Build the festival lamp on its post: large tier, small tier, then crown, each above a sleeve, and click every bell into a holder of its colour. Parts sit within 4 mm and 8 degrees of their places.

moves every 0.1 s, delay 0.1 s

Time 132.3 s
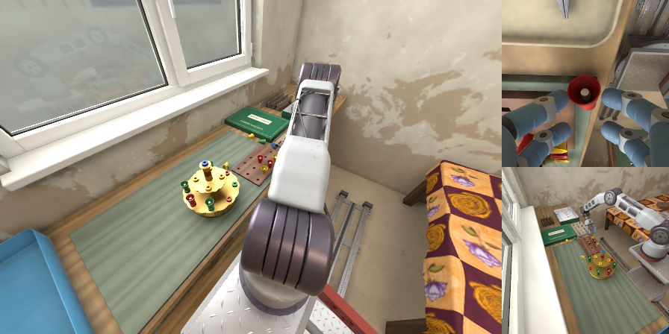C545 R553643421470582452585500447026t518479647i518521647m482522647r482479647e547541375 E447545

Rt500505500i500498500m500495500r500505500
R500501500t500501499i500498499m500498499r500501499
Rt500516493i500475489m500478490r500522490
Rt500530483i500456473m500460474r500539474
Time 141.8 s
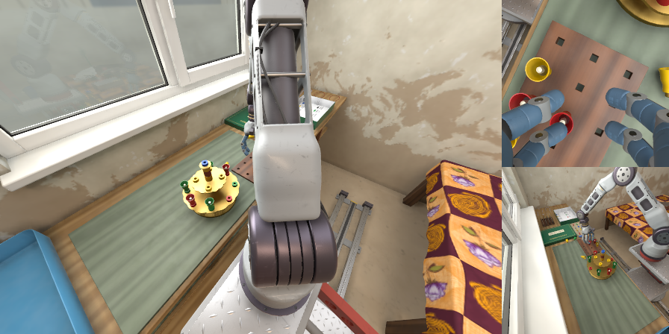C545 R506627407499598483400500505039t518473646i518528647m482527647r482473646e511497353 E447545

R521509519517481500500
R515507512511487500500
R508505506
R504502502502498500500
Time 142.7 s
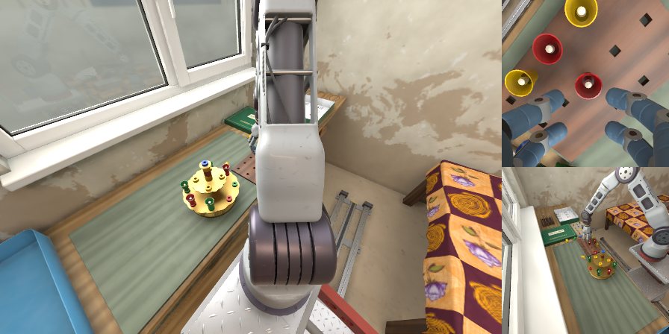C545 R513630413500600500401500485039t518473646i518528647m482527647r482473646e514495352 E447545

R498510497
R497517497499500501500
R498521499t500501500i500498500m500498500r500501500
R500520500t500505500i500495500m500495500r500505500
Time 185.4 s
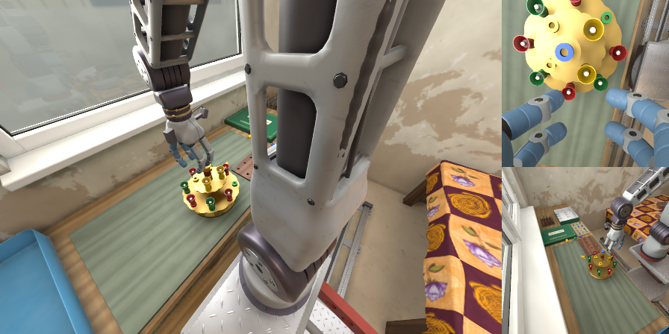C545 R460584339501600499590499456039t518473646i518528646m482527646r482473646e511466284 E447545

hold
B500496500
B500483500
B500466500
B500453500
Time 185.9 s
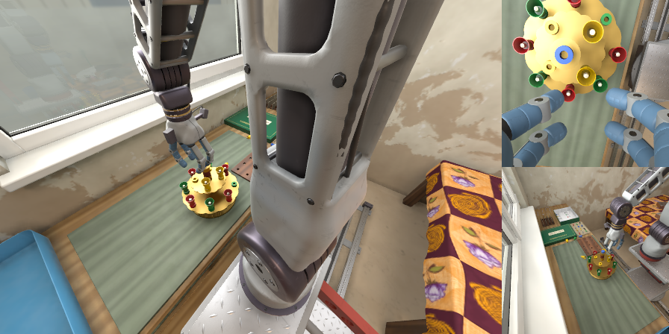C545 R460584340501600499590499456039t518473646i518528646m482527646r482473646e513466286 E447545

B500449500
B500455500
B500469500
B500487500
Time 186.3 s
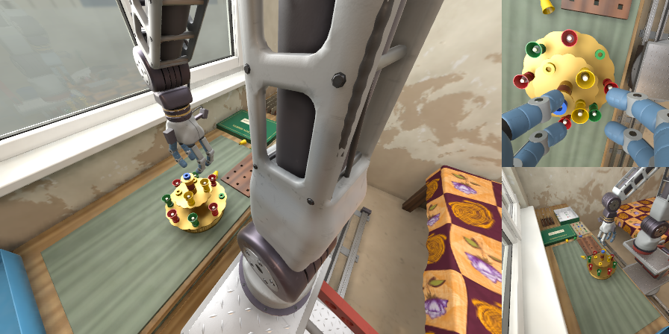C545 R460584339501600499590499456039t518473646i518528646m482527646r482473646e511466284 E447545

hold
hold
hold
hold
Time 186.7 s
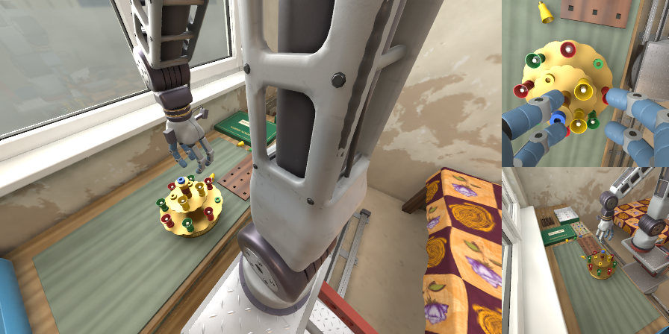C545 R460584340501600499590499456039t518473646i518528646m482527646r482473646e511466284 E447545

hold
E502501
E516506
E534513
E544517
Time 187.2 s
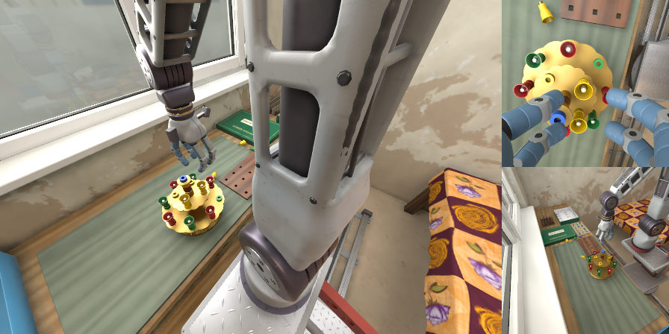C546 R465584342501600499587499451039t518473646i518528646m482527646r482473646e514465284 E450546

E536515
hold
hold
hold
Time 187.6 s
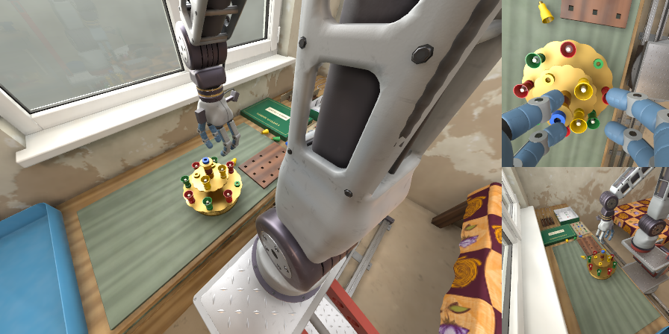C549 R479583346501600499581499441039t518473646i518528646m482527646r482473646e520464283 E457549

hold
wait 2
R504504506499501501500t500501500i500499500m500499500r500501500
R510508513499502502500m500500501r500500501
R519515524497504504500t500511497i500485496m500485496r500515496
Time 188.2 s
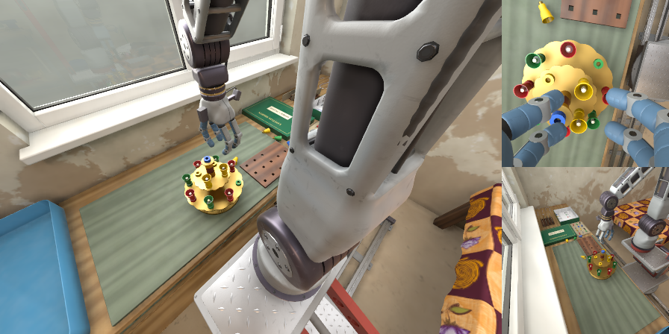C549 R481584348500600498580499440039t518473646i518527646m482527646r482473646e520464285 E457549

R526520533496505507500t500501500i500499500m500499500r500501500
R531525542495507509500t500502500i500497500m500496499r500504499
R534526544495508510500t500497502i500504502m500505502r500496502
R535527545494509511500r500498501
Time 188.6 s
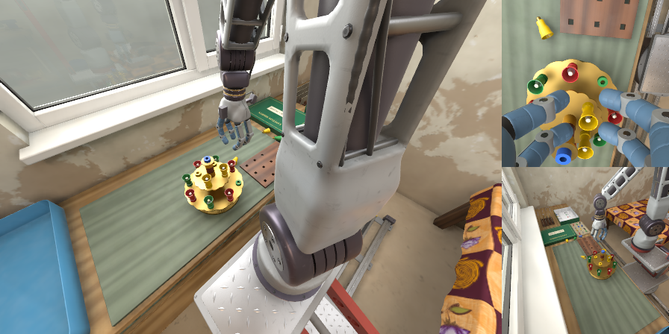C549 R491592362489599492575503434030t518477646i518523646m482522646r482478646e518467302 E457549

R535528545494510512500m500502501
R535528545495510513500
R536527545495510514500
R536527544495510515500
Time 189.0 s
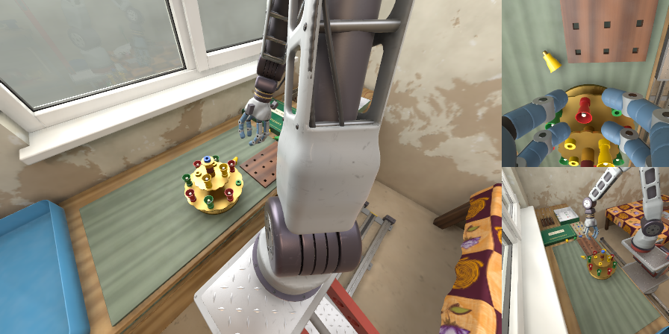C549 R505603380470594486564509424032t518476647i518524647m482524647r482477646e526477327 E457549

R536528544496510515500
R536528544497509515500
R536528545497509515500
R536529544498509514500
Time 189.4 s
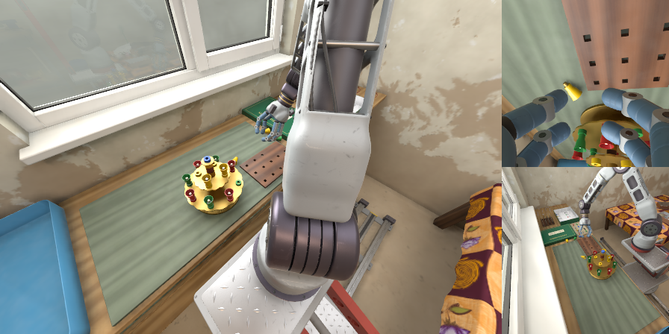C549 R519614399449585485551516415032t518476647i518524647m482524647r482476646e540493348 E457549

R536529544499509514500
R536528543499508513500
R536529543499507512500
R534528541500506511500
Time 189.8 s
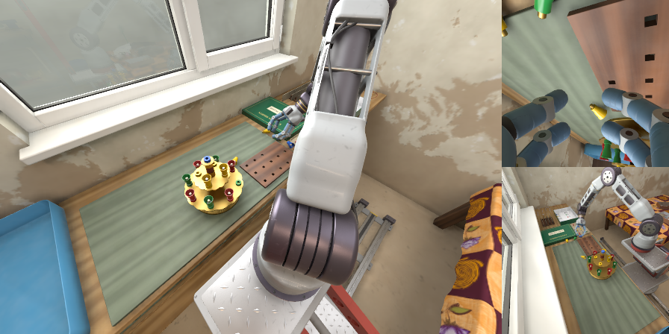C549 R531624415434574489538521410032t518476647i518524647m482524647r482476646e552510359 E457549

R531526537501505509500
R523519528501503506500
R514512519501502504500
R507506509
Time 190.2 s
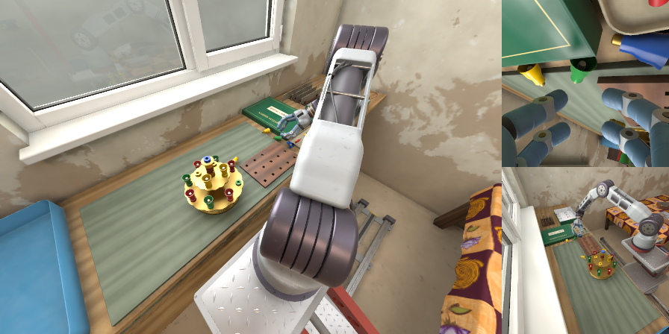C549 R544634431424565494530526408032t518476647i518524647m482524647r482476646e564534368 E457549

hold
R500500500500501500500
hold
R499500500
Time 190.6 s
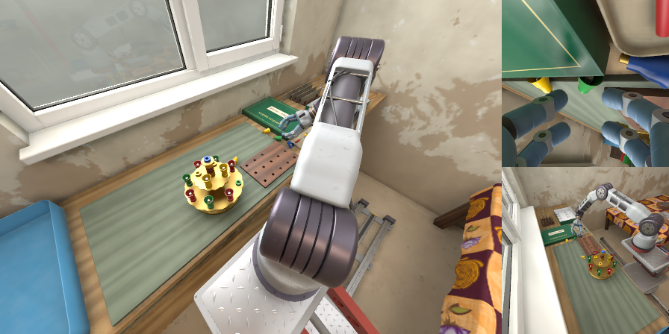C549 R545635432423564495528526408032t518476647i518524647m482524647r482476646e564535368 E457549

R496503501502499499500
R492507501504498499500
R488513499505498498500
R487518498505498498500t500503500i500498500m500498500r500501500
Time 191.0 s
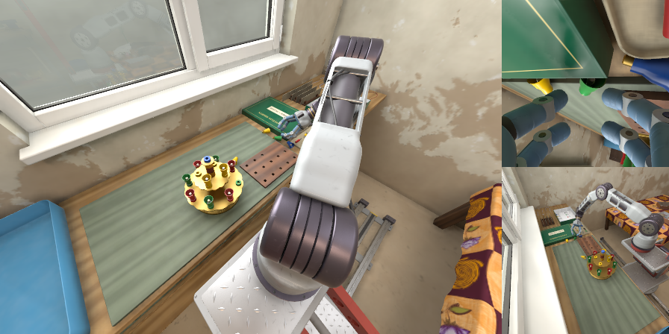C549 R543637432424564496530529409032t518476647i518524647m482524647r482476646e563535369 E457549

R489517497t500506500i500495500m500495500r500505500
R493513498
R497506499501500500500t500506500i500495500m500495500r500505500
Rt500505500i500495500m500495500r500505500
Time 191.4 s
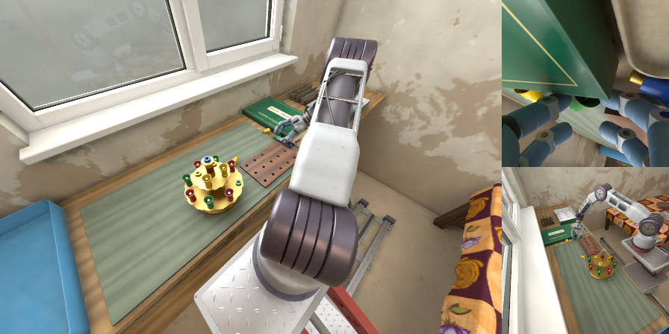C549 R539643432425566497531532411023t518481647i518520647m482520647r482480646e561537370 E457549

Rt501501500i500495500m500495500r500505500
Rt501516493i500478491m500479491r500521491
Rt500529484i500461476m500463477r500537478
Rt500531481i500458472m500464475r500536475
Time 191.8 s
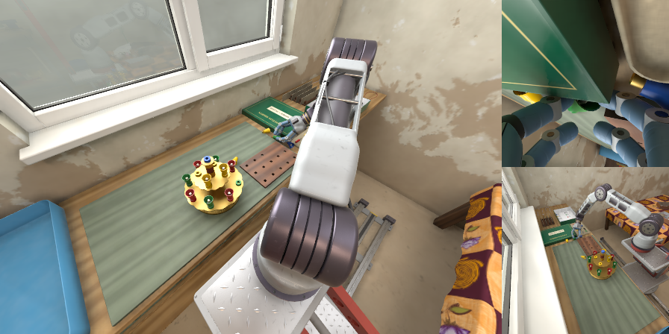C549 R539643431425566497532533411019t519484647i518518647m482507643r482493643e561536370 E457549

Rt500527487i500461478m500476486r500523486
Rt500518493i500469484m500485493r500515493
Rt500510498i500477490m500494498r500506498
Rt500511496i500473487m500491496r500509496
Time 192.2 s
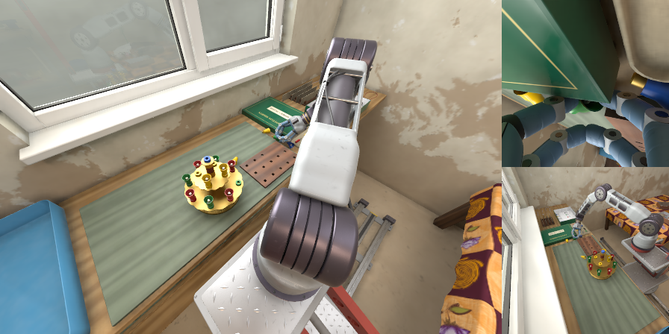C549 R539643432425566498532533411017t519487645i518520648m482505642r482495642e561536370 E457549

R500500499t500516493i500467482m500485492r500515492
R500493500500498499500t500528484i500455470m500472481r500528481
R500483500500495497500t500532481i500450464m500467476r500533476
R498469498500488493500t500526486i501456472m500474483r500526483
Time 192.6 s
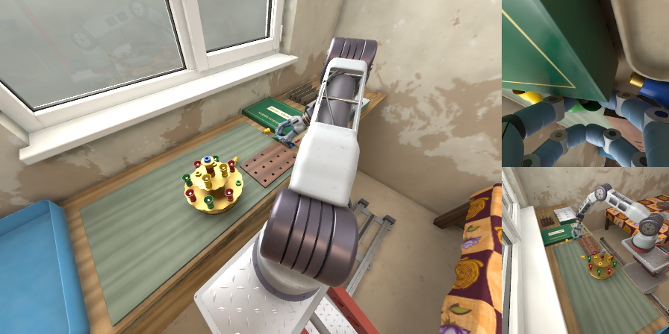C549 R539641431425566496533533412017t519487646i518519648m482505642r482495642e560534369 E457549

R495461493500481489500t499518492i501463479m500482490r500518490
R491457488502475486500i501462478
R488459482504472485500i501462478
R486463477506471485500t500522490i501457473m500476485r500523486
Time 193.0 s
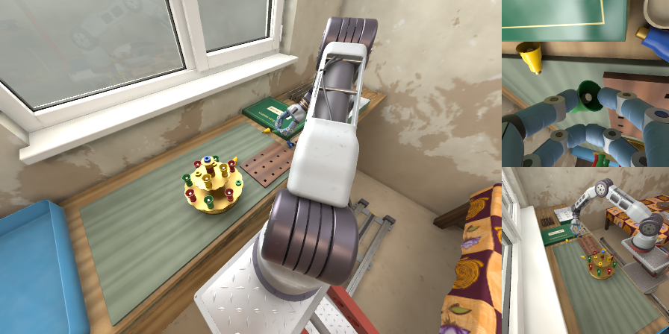C549 R537626427440578479561527425017t518487645i518520648m482505642r482495642e550520366 E457549

R485468473507470485500t500526487i501453468m500472481r500528481
R484472471509469486500t500529483i501449462m500468476r500532476
R483476470511469487500t500532480i501446456m500464471r500536471
R484480469513468488500i501446456m500465472r500535472
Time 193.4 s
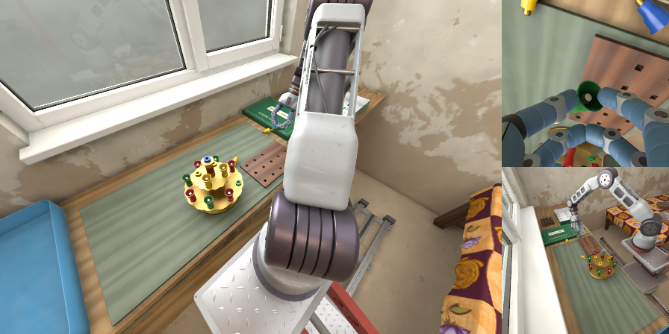C549 R532614416469590470590518461016t518488645i518520648m482505642r482495642e537502356 E457549

R484482468514467490500t500531481i501446455m500464471
R485484468515467492500t500530482i501446455m500465472
R486487468516467494500t500526486i501449461m500469477r500531478
R486489468517467496500t500520490i501455469m500476484r500524484
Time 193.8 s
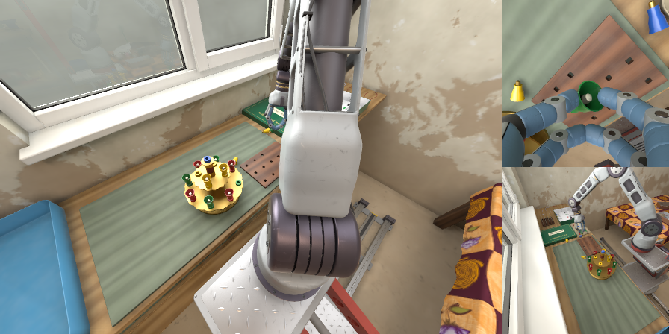C549 R526607403493598482599508508016t519488645i518520648m482505642r482495642e527485339 E457549

R486491468518466498500t500515494i501461476m500482490r500518490
R487492469518466501500i501461476
R488494470517466503500t499520491i501457472m500477486r500523486
R489496473515469504500t499526487i501453467m500472481r500528481
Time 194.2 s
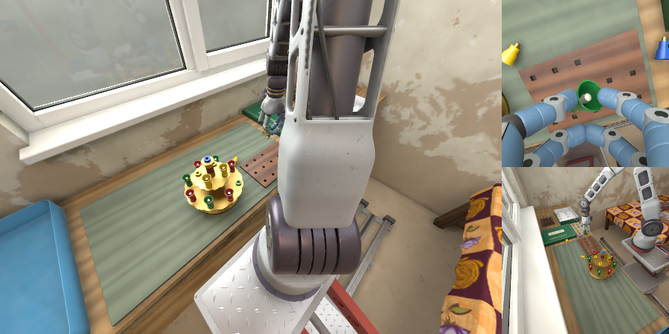C549 R522604393499600503587500549017t519486646i518519648m482505642r482495642e524475324 E457549

R490498476513472505500t500530483i501450462m500468476r500532476
R491499479512474506500t500535478i501445453m500462468r500537469
R491499481510476506500t500536476i501444449m500461465r500539466
R491500482509477506500t500536477i501444449m500461466
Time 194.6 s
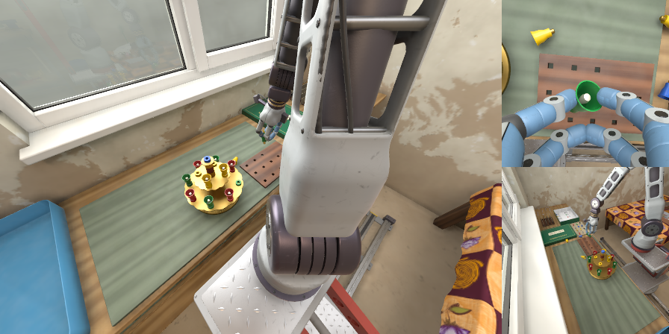C549 R517603382485597521557491581016t518487646i518519648m482505642r482495642e526469308 E457549

R491501483508477507500t500535478i501444449
R490502481507476508500t500531482i501445453m500463470r500536470
R489502481507475509500i501445452m500463469r500537469
R487502480508473511500i501445452m500464471r500536471
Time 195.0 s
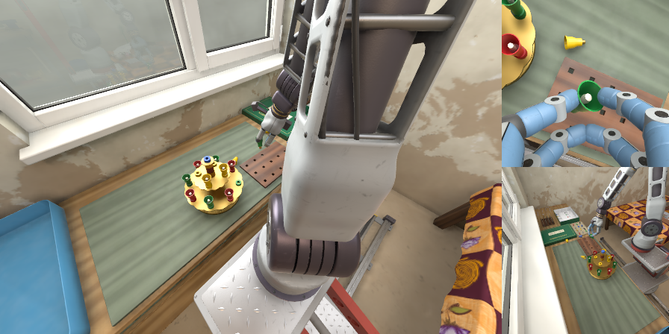C549 R512603374469592524530486594016t519488645i518520648m482504642r482495642e528468306 E457549

R484504477508469513500i501444450m500463469r500537469
R481507473507465515500t499530483i501445452m500464471r500536471
R478509470505463516500t499531481i501444450m500463469r500537469
R477510469503463517500t500533480i501443447m500461467r500538467
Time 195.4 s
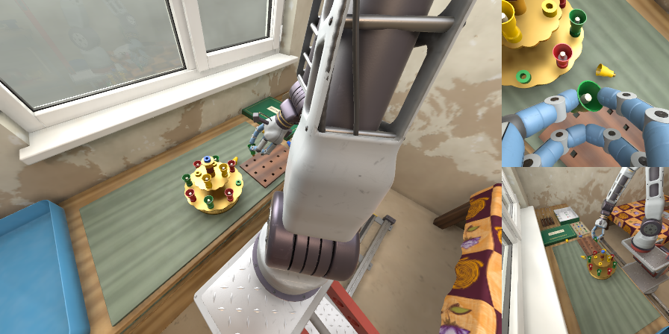C549 R505605364444582513490478597016t518488645i518520648m482504642r482495642e533471314 E457549

R475510468501466516500i501443447
R477509469500470514500i501443447
R481507475500477510500t500530483i501445451m500464471r500536471
R488505483500485506500t499524488i502450460m500470478r500530478
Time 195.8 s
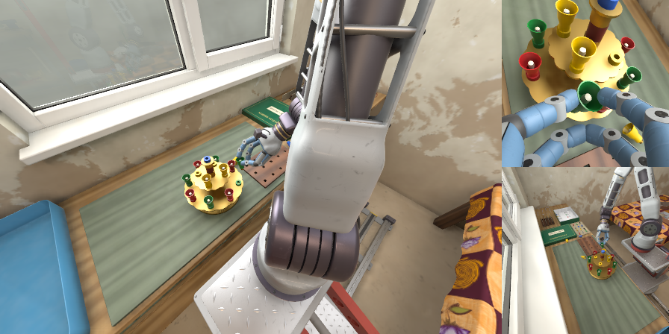C549 R495609350428568484454470583016t519488645i518520648m482504642r482495642e534478328 E457549

R494503491t499518492i502455468m500477485r500523485
R498501497499498501500t500512496i502462476m500484491r500515491
Ri502463478m500485492r500515492
R500500501t500515495i502465479
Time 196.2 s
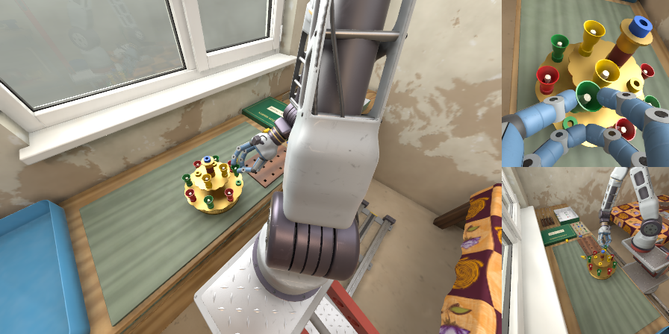C549 R493609347428565477447469579018t518484647i518518647m482505642r482495642e533479330 E457549

R500498500t500519492i502467480
R500493500i502467480
R500488500502498501500t500521491i502468480
R500488498508493503500i502467481
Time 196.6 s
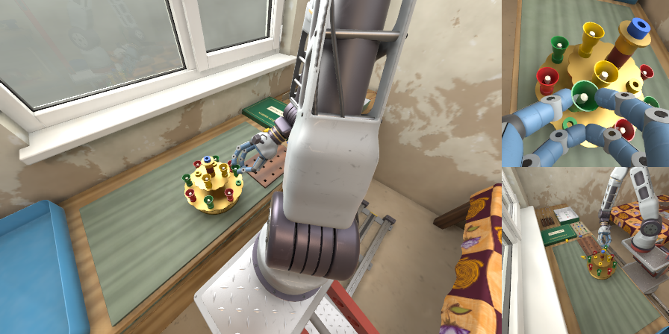C549 R493608347428565477447469579018t518483648i518517647m482505642r482495642e533478328 E457549

R500493496513489505500i502467481
R500500495513490505500i502467481
R500506497509493504500i502467481
R500505498504496502500i503467481
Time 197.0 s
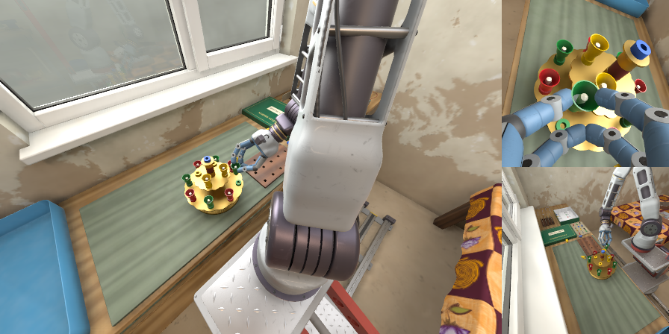C549 R493606345427564478440454566018t518483648i518517647m482505642r482495642e533477327 E457549

R500502499i503467481
Ri503467481
Ri503467481
R500502501i503467481
R501509505500500499500i503467481
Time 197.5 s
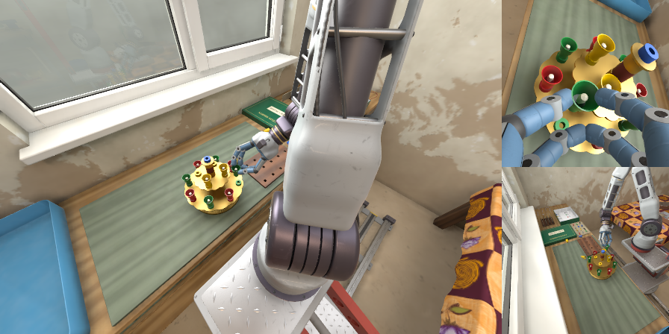C549 R493607345426564478439452563018t518483648i518517647m482505642r482495642e534478328 E457549

R501517509499500498500i503467481
R501520510499500497500i503468481
R501520509i503468481
R501518505i503468481
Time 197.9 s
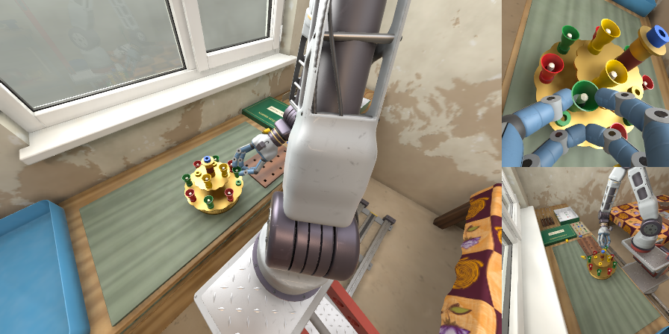C549 R493613348428566477438454564018t518483648i518517647m482505642r482495642e534483335 E457549

R501516502i503468481
R501512500i503468481
R500510500i503468481
R500510500i503468481
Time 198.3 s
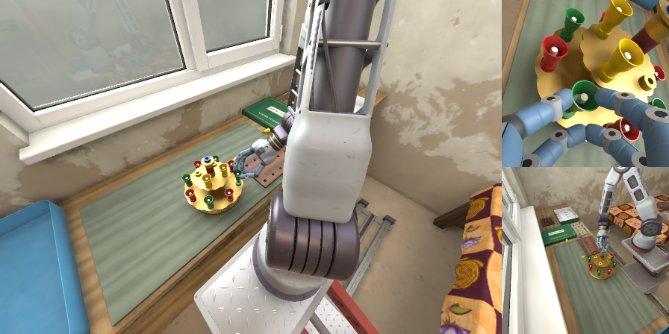C549 R493619349428566477438454564018t518483648i518517647m482505642r482495642e535487341 E457549

R500509500i503468481
R500507500i503468481
R500504500i503468481
Ri503468481
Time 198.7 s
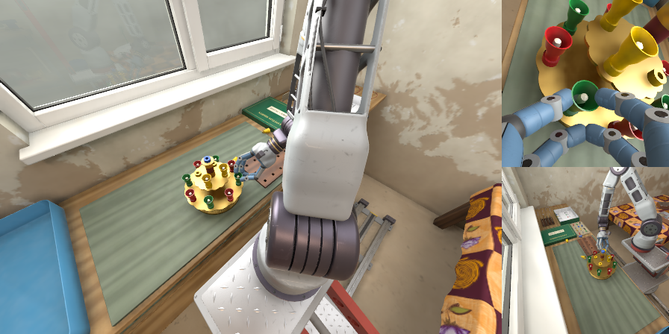C549 R493622349428566477438454564018t518483648i518517647m482505642r482495642e535489343 E457549

R500501500i503468481
Ri503468481
Ri503468481
Rt500515494i503476488m500489494r500511494
R500499501t500504499i501493498m500497499r500503499
R500499502t500499500i500501500m500501500r500499500
hold
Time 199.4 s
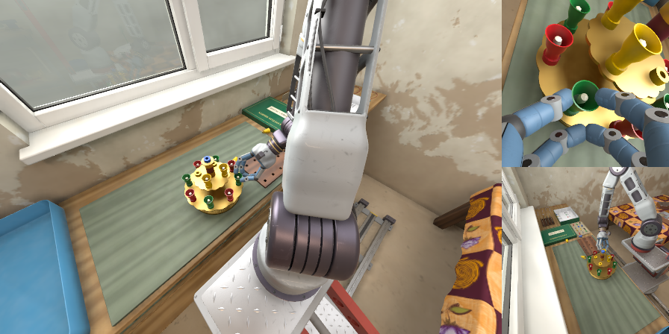C549 R493623349428566477438454564019t518483648i518518647m482506643r482494643e535489344 E457549

Rt500499500i500501500
Rt500498500i500502500m500502500r500498500
Rt500496500i500504500m500505501r500495501
Rt500494499i500507500m500512502r500488502
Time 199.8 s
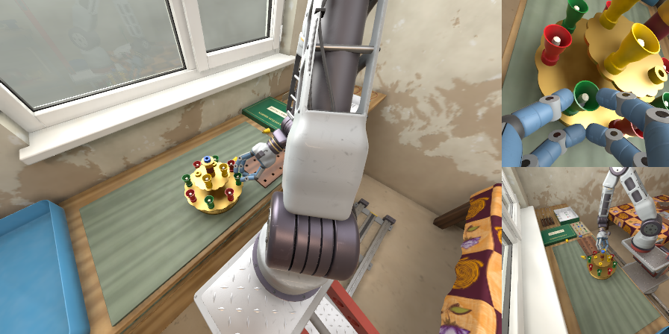C549 R493623350428566477438454564022t518481648i518519647m482508643r482492643e535489344 E457549

Rm500513503r500487503
Rm500511503r500489503
R500499500i500501500m500507502r500493502
R500497500i500499500m500504501
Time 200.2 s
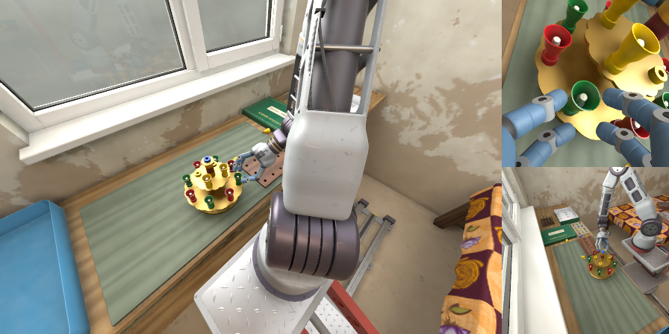C549 R493623350428566477438454564034t518475647i518525647m482521646r482479646e535489344 E457549

R500495500t500501500
R500494500
R500494500500500499500t500503500i500498500m500498500r500502500
R500496500499500497500t500506500i500495500m500495500r500505500
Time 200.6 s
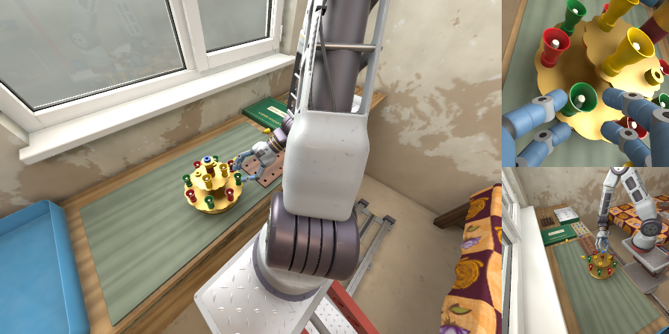C549 R493621350428566477438454564032t518476647i518524647m482523647r482477646e535487342 E457549

R499498499498499495500i500495500
R499499499496498490500t500506500i500495500m500495500r500505500
R498499499494497485500t500506500i500495500m500495500r500505500
R497498499493496481500t500506500i500495500m500495500r500505500
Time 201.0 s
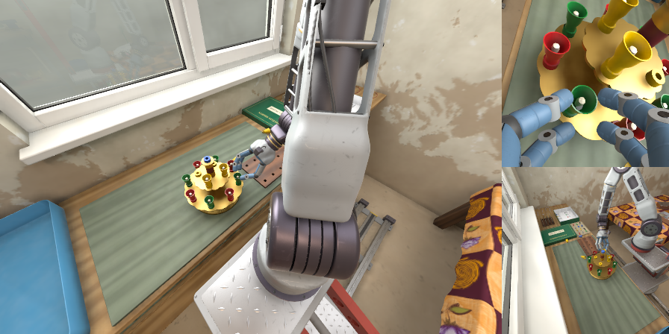C549 R493620349434570474434461564021t518482647i518519647m482519647r482482646e532485339 E457549

R497498500493495478500t500506500i500495500m500495500r500505500
R497498499494494479500t500506500i500495500m500495500r500505500
R497499500495495482500t500506500i500495500m500495500r500505500
R498499500497497487500t500506500i500494500m500495500r500505500
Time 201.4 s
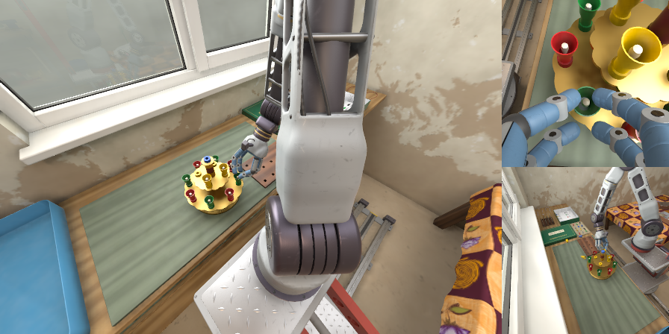C549 R493620348461584463421490561007t518490647i518513647m482512647r482488647e519481333 E457549

R499499501498498492500t500505500i500494500m500495500r500505500
Ri500494500m500495500r500505500
Ri500497500m500497500r500503500
R500500499500500500500t500512494i500482491m500484492r500516492
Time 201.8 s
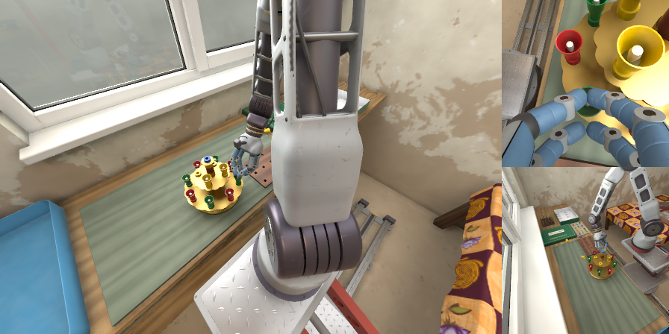C549 R493619349471587460419500559000t518495647i518508648m482507647r482493647e517480332 E457549

Rt500505498i500493497m500494498r500505498
Rt500504498i500494497m500496498
Rm500495498r500504498
R500503500t500503498m500496498r500504498
R500507500
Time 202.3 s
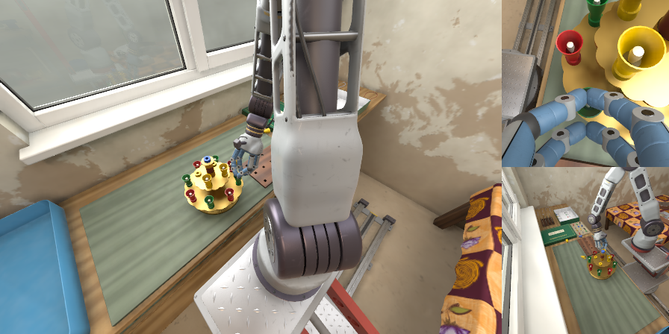C549 R492620348471587460419500559000t518495647i518508647m482506647r482494646e517481332 E457549

R500510500
R500510501t500517491i500477487m500478487r500522487
R500510501t499530479i500460470m500460469r500540469
R499510501t499539469i500451454m500451453r500548453
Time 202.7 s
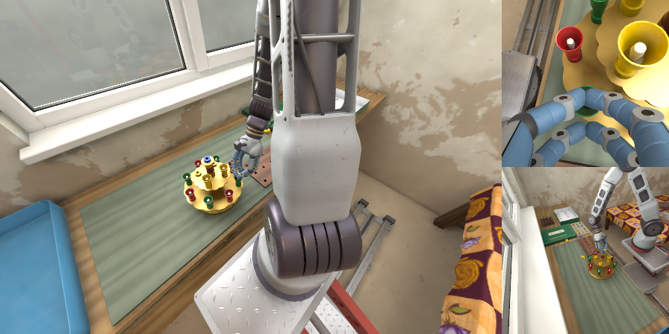C549 R493622348470586459419500559000t520495646i518505645m482505646r482495645e517482335 E457549

R499509501i500452455m500452454r500547455
hold
Rm500453455
hold
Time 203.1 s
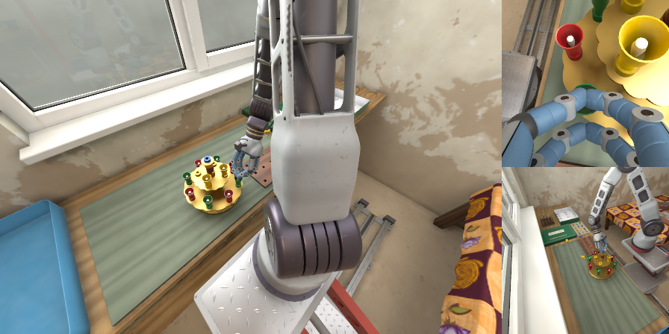C549 R493622348470586458419500559000t520497645i518505644m482504645r482496645e517483335 E457549

hold
R499509500
R499510500
Ri500452457
hold
